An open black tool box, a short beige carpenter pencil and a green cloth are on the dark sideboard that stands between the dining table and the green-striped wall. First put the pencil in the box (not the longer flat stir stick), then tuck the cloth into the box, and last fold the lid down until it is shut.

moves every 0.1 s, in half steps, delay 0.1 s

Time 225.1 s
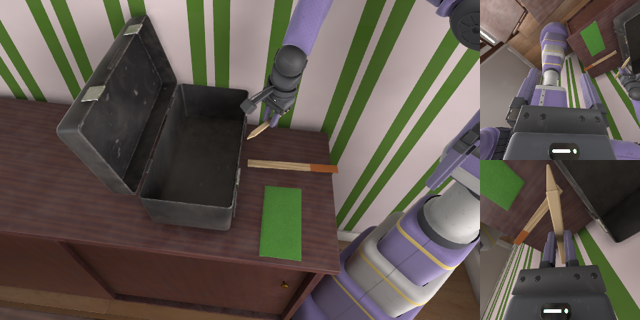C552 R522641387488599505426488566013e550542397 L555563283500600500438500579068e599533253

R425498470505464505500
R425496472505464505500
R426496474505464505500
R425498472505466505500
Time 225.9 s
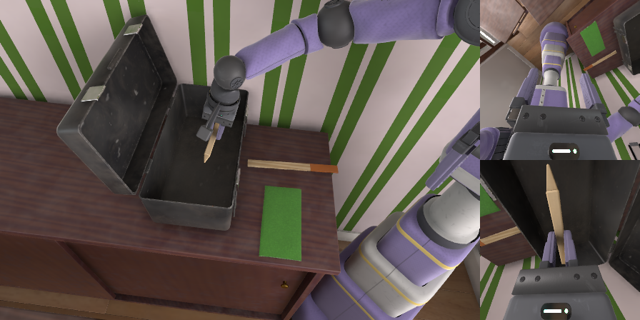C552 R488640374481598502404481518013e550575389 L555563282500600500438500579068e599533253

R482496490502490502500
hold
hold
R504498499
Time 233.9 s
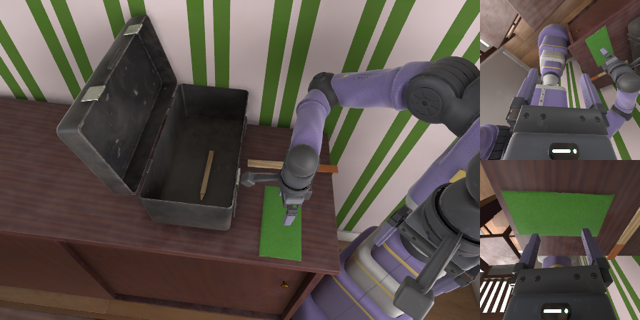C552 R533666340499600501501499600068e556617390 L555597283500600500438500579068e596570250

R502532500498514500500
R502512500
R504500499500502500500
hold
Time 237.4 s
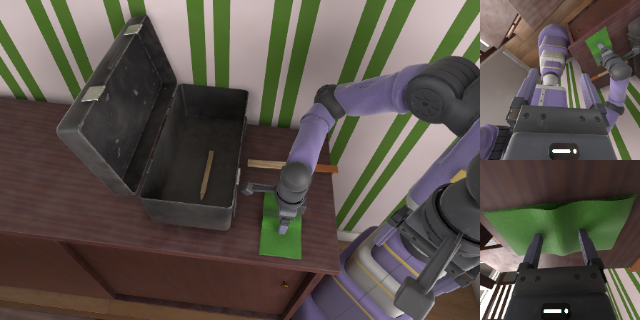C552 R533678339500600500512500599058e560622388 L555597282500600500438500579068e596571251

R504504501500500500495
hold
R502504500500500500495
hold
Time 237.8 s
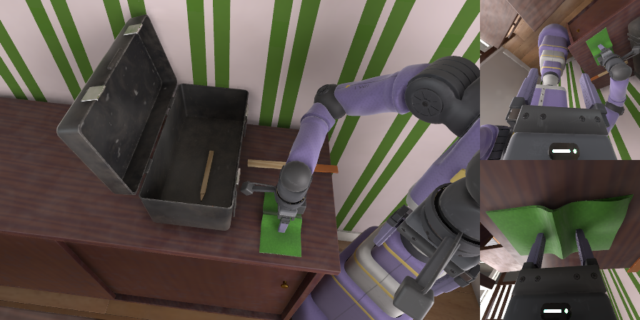C552 R533678339499600500512500599049e560622388 L555597283500600500438500579068e596571251

R504504501500500500495
hold
R504504501500500500495
hold
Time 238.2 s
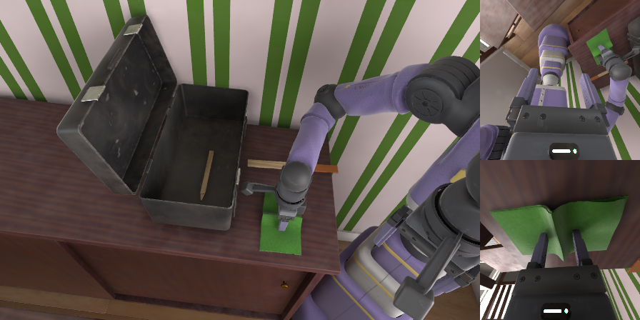C552 R533678339499600500512500599039e560622388 L555597282500600500438500579068e596571251

R504504499502500500495
hold
R502504502500500498495
hold
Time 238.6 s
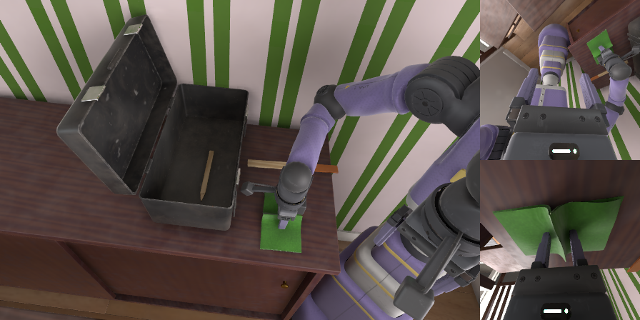C552 R533678339499600500512500599030e560622388 L555597283500600500438500579068e596571251

R502504502500500500495
hold
R504504499500500500495
hold
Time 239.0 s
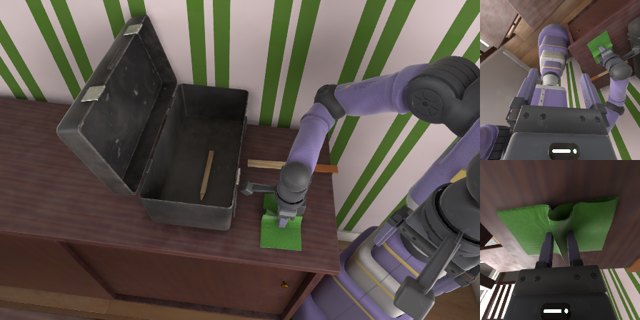C552 R533678339500600500511500599021e560622388 L555597283500600500438500579068e596571251

R502504502500500500495
hold
R504504499500500500496
hold
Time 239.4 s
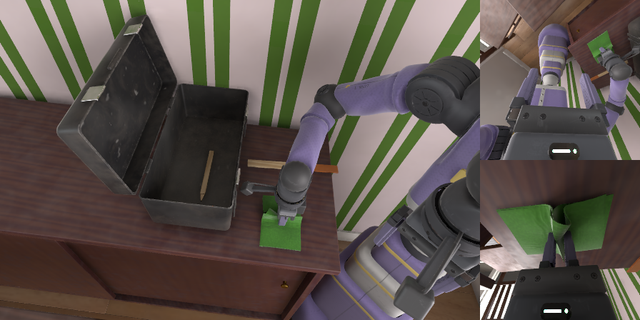C552 R533678340500600500511500599012e560622388 L555597283500600500438500579068e596571251

R504504501500500500497
hold
hold
hold
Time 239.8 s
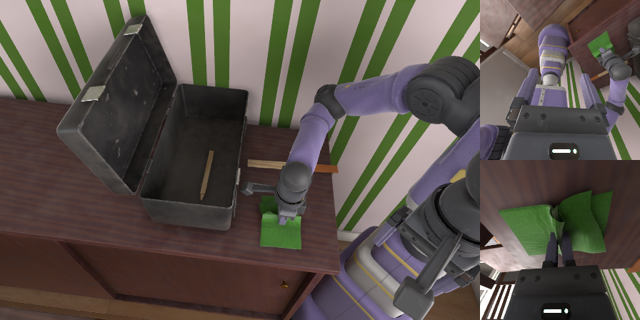C552 R533678339499600500511500599006e560622388 L555597282500600500438500579068e596571251

R502504502500500500497
R502494502
R502478502500504500504
R499454504498512502500
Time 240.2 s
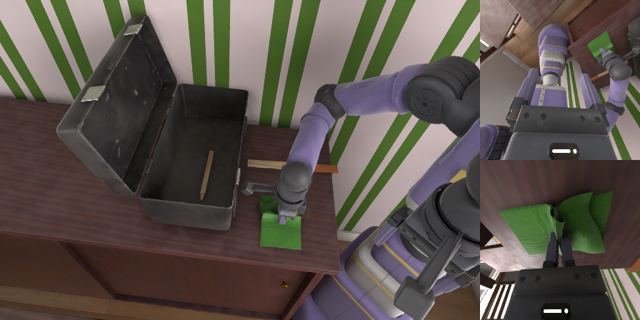C552 R533678339499600500511501599005e560622388 L555597283500600500438500579068e596571251

R495430507497522505500
R493416509495530507504
R491414509493534509500
R489416510493536509500
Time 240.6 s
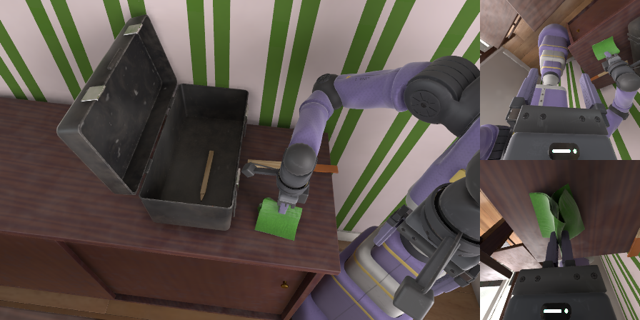C552 R531664341496600497526504596005e559617392 L555597283500600500438500579068e596571250

R488416512493536509500
R488418514493536509500e488464514
R486422516493536509500e484450518
R482428519493536509500e488458514
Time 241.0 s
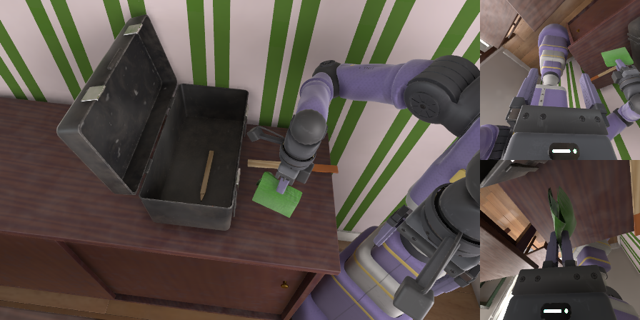C552 R528646343488599494551511586005e557610396 L555597283500600500438500579068e596570250

R479432521493536509500e493468511
R474440528493536509500e497476508
R468448533493536509500e501480510
R465454537493536511500e503486508
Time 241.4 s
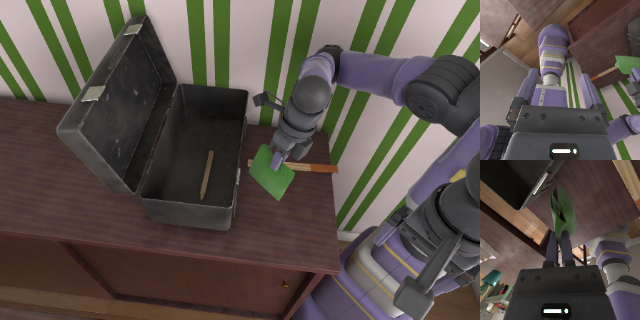C552 R523631348480598493570519568005e556603399 L555597283500600500438500579068e596571250

R462460544493536511500e505486509
R456470549493534509500e505488507
R451478551495534509500
R445484556495536511500
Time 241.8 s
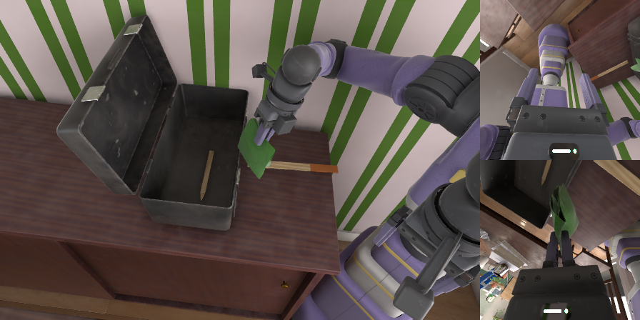C552 R514623357472596494584528546005e558601401 L555597283500600500438500579068e596570250

R442490563493536511500
R441496567493536511500
R439496567495536511500
R439496567495536511500
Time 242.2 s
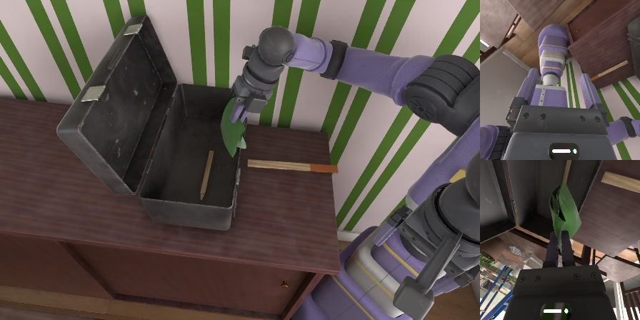C552 R500621371465594498591535521005e558602401 L555597283500600500438500579068e596570250

R439498567493536511500
R446498560495530511500
R462496546497522508500
R480496527499514506500
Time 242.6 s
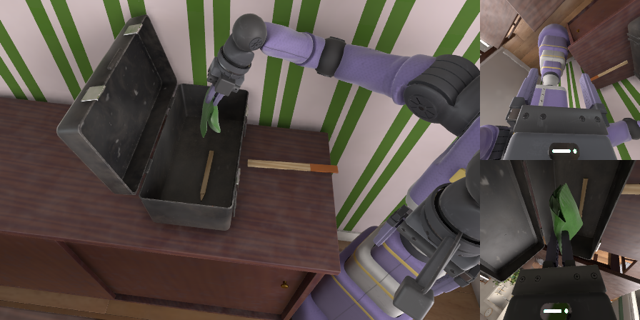C552 R487621385459591503591541496005e556599400 L555597283500600500438500579068e596570250

hold
R502498502500502502500
hold
hold
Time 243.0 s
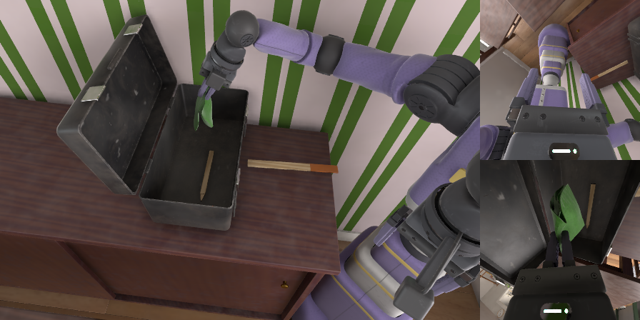C552 R483620388457590505590543490005e555598399 L555597282500600500438500579068e596570250

hold
hold
R506498499
hold
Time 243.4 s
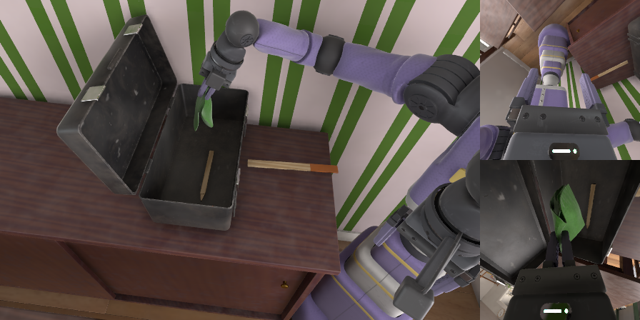C552 R483621388457590505589543490005e555598399 L555597283500600500438500579068e596570250

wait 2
R504498499
hold
R504500499500502500490
R504512499500502498500e498490502
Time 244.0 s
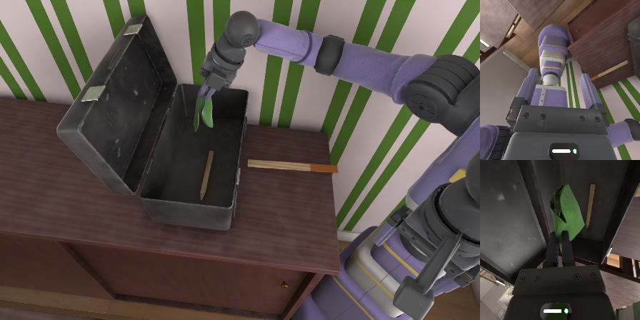C552 R484621388457590505590543490005e555598399 L555597283500600500438500579068e596570250

R506526499499500494500
R506552499499500490500
R506578499498500488500
R506590499498500488500
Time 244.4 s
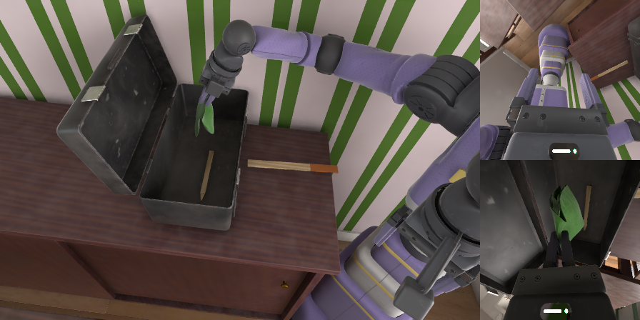C552 R484628388461592505591539489005e555598400 L555597283500600500438500579068e596571250

R506594499497500490500
R506594499497500492500e484500488
R504594501499502494500e481510480
R505588503499502494500
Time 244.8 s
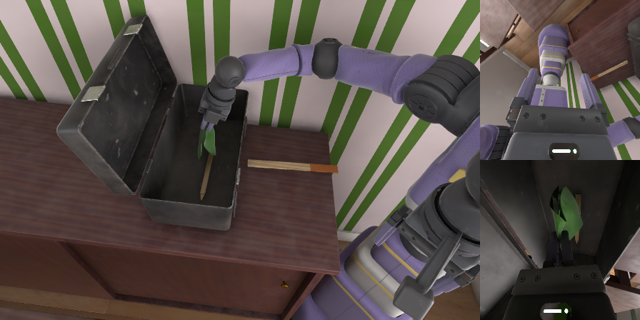C552 R484649388469595504594531489005e554600398 L555597283500600500439500579068e596570250

R506582499
R505562495500500498500
R506538497500500498531
R506518499500500500500
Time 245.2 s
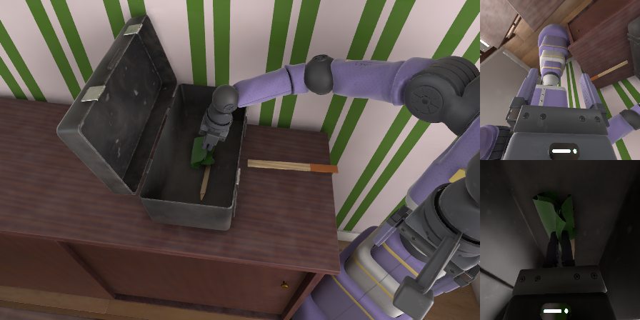C552 R484668388473596503595528488005e551607392 L555597283500600500438500579068e596570250

hold
hold
R504496499
hold
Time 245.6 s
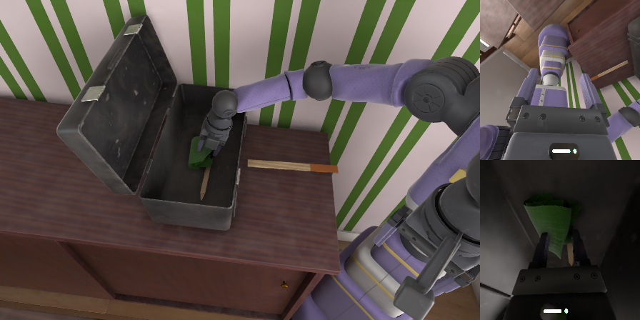C552 R484670388473596503595527488036e551609391 L555597283500600500438500579068e596570250

hold
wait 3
R506496501
hold
hold
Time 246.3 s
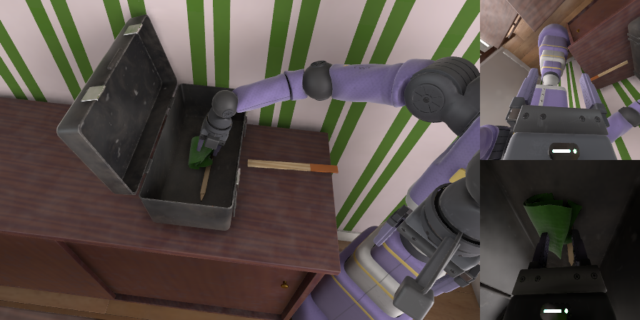C552 R484670388473596504595527488036e551609391 L555597283500600500438500579068e596570250

R506496499
hold
R506488499500500502500
R506472499501500504500
R505448503501500508500
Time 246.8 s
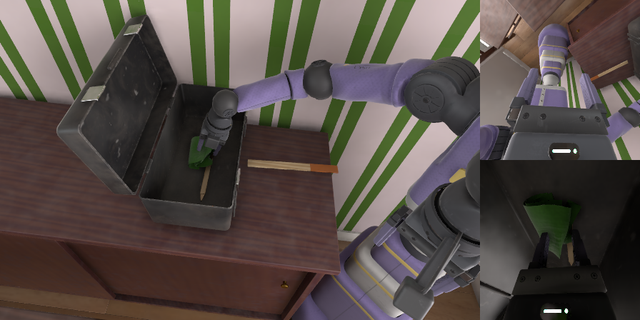C552 R484669388472596504595528488036e551608392 L555597283500600500438500579068e596570250

R507420503502500512500
R506404497498502512500
R501402494490508514500
R499414496484514512500
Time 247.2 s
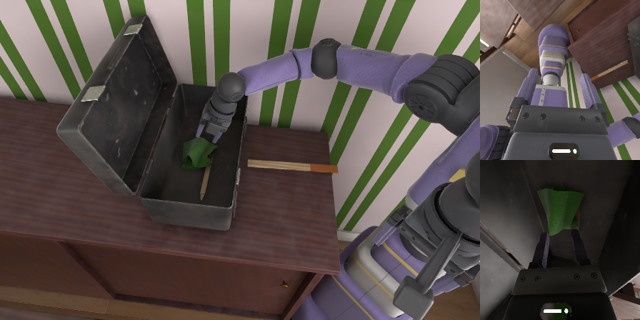C552 R483654388465594504593535488036e555599399 L555597283500600500439500579068e596570250

R497432496477520511500
R493446497473522510500
R493456497471522506500
R493464495471522506500
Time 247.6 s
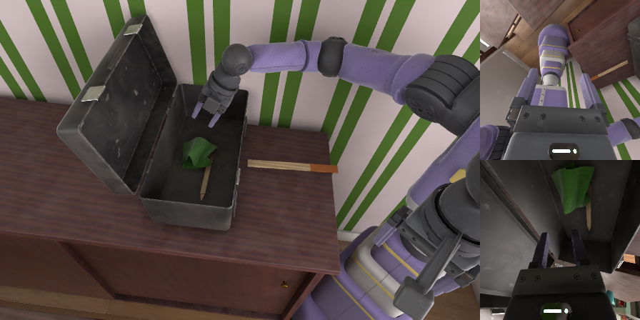C552 R482638387457590494587539469036e558600401 L555597282500600500438500579068e596570250

R493468495473524506500
R493468495471522506500
R493470495471522506500
R493474495472522504500
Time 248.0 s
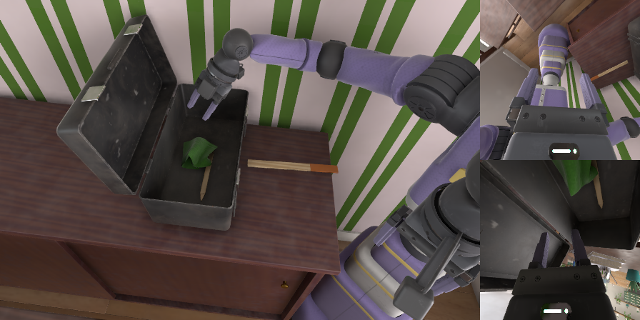C552 R479631386451585482578533447036e558602400 L555597283500600500438500579068e596570250

R491474495472522504500
R491474495470522504500
R493476497471522506500
R493478497473520506500
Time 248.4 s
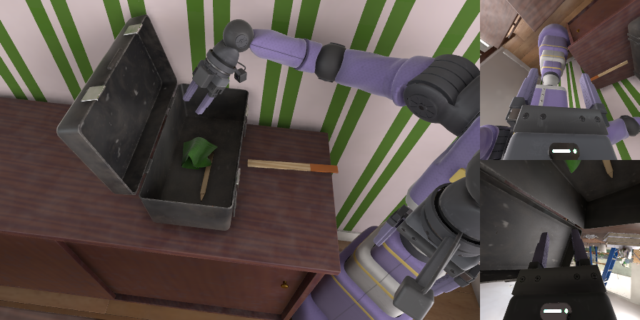C552 R476625385445579473566521428036e557603399 L555597283500600500438500579068e596570250

R493478497472520504500
R492478497470522504500
R492480497470522504500
R493478497472522504500
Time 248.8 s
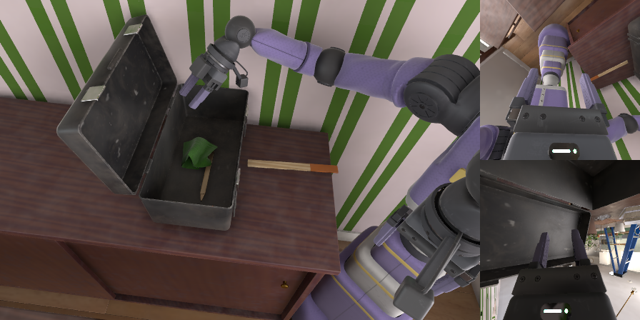C552 R474621385437570466552505415036e557606398 L555597283500600500438500579068e596570250

R493478497472522504500
R492480497470520504500e500504498
R492480497470520504500
R492480497472520504500
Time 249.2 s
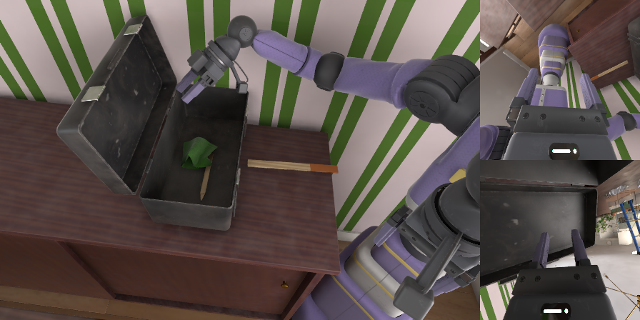C552 R471617384429560462538486408036e558608398 L555597282500600500438500579068e596571250

R494480499474520504500e494516485
R494480501474520504500e478538457
R494480499475520506500e461552425
R491480495472520504500e453542410
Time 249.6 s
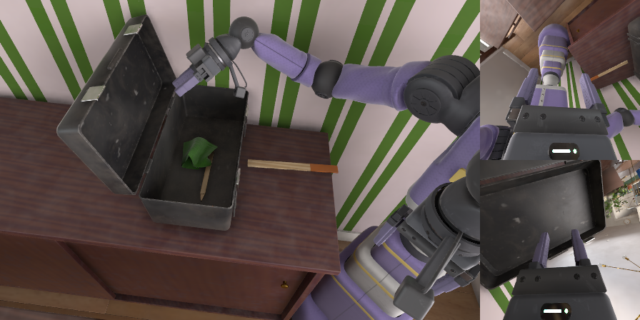C552 R469613385422550462524468408036e556613393 L555597283500600500438500579068e596571250

R491480495472520504500e451522412
R492480497472522504500e456508417
R492480499470522504500e461496425
R492480499470522502500e464486430
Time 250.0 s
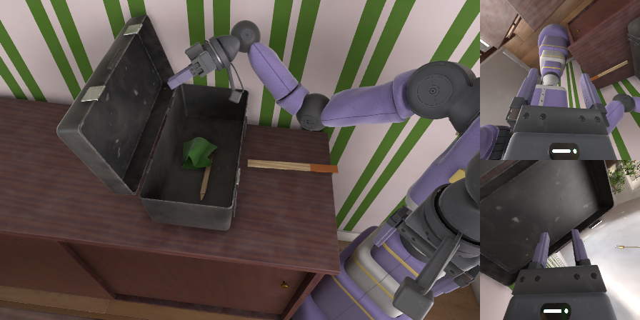C552 R466609384415539466511449415036e547619374 L555597282500600500438500579068e596571250

R492480501472522502500e466478434
R492480501472522504500e469472438
R490480501472522504500e472468441
R490480501472522504500e474462447
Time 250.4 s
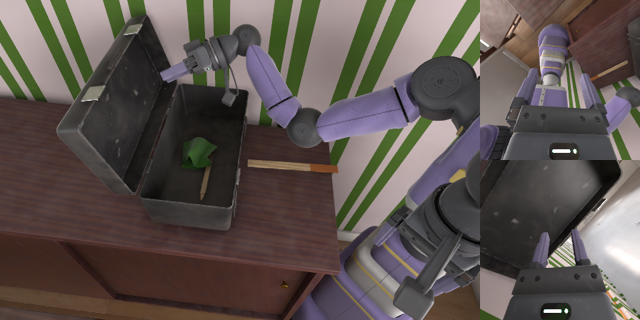C552 R463605384409530472499431428036e540615359 L555597283500600500438500579068e596570250

R488480502470522504500e479458450
R488482502470522504500e481454454
R488484502472522504500e484452460
R486484504472522504500e487450465
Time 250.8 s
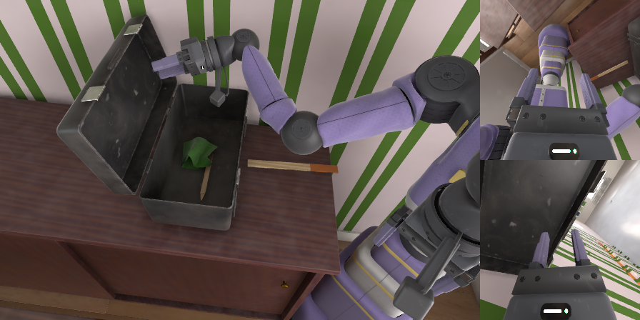C552 R460601384404522482491416447036e535606348 L555597283500600500438500579068e596571250

R484484504472522504500e490446469
R484484502472522504500e492444473
R482486504470522502500e494446483
R480488505470522502500e495448491
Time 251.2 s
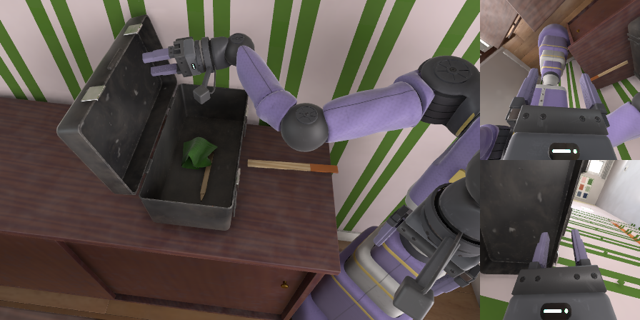C552 R456598385402516494486406468036e532594341 L555597283500600500438500579068e596570250

R478490505472522504500e496450499
R478490505474520504500e498456502
R488494504484512502500e499472506
R500496502494504501500e499494504
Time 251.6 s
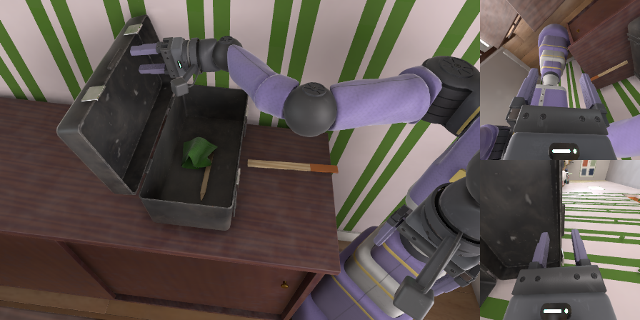C552 R450596386401514506486401492036e532583340 L555597283500600500438500579068e596570250

Re500500502
hold
hold
hold
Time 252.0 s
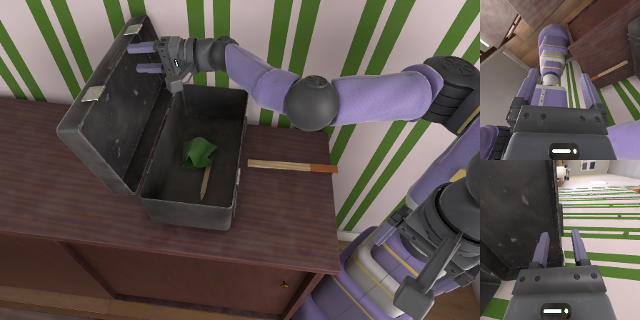C552 R449596387401514508486401495036e532581340 L555597283500600500438500579068e596570250

hold
R504498499
R502498500
hold
hold
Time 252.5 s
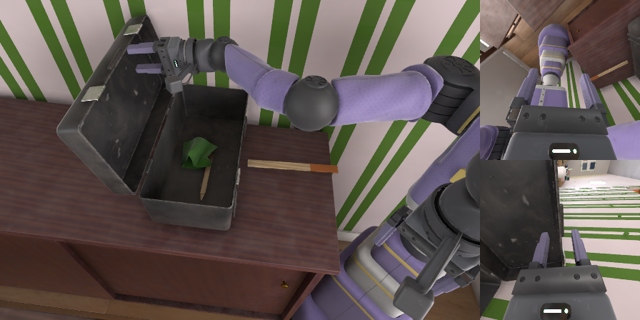C552 R449596387401514508486401495036e532582340 L555597283500600500438500579068e596570250

hold
R498498500494506501500
R490496501488510502500e499480508
R494496501490506501500
hold
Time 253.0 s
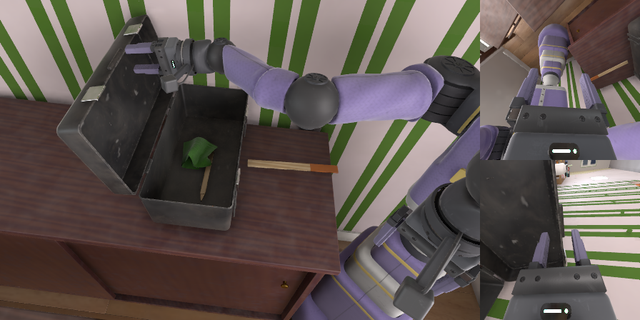C552 R447596387402514511486401500036e532580341 L555597282500600500438500579068e596570250

R504496499
hold
R502498500
R496500501
R486500502e497500521
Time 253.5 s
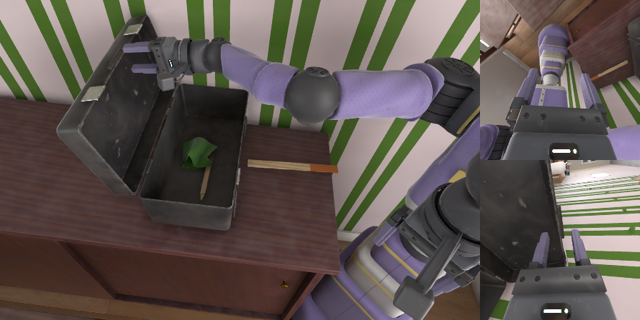C552 R447596387402514511486401502036e532579341 L555597283500600500438500579068e596571250

R476502503e495496535
R470502502e496502541
R474502502e495510539
R482500501e500510530
